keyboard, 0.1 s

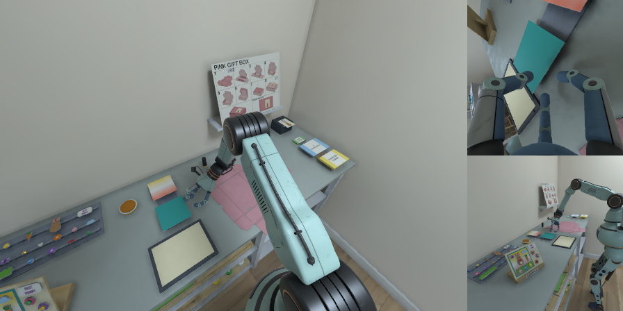R -198 717 459, -64 64 -42, 55 76 34, 44, tips 0 -30 146, 26 15 146, -26 15 146. Base. Camera 769, 0 68 73, 100 0 0

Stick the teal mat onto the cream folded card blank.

> a5 f7 s2 x5 thumb 0 4 0 index -3 -2 0 middle 3 -2 0
